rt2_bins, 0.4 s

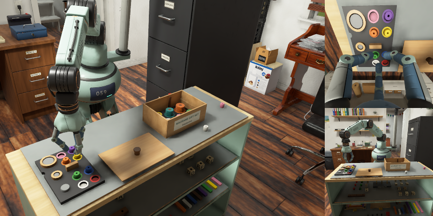R 546 -337 913, 0 -1 -100, 45 89 -1, 27, tips 0 -23 145, 18 10 145, -18 10 145. Base. Camera 1259 -538 1506, -67 53 -52, 59 81 6

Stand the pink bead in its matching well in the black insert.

0 125 193 136 128 131 86 197 128 124 131 133 130 131 123 130 131 128 128 128
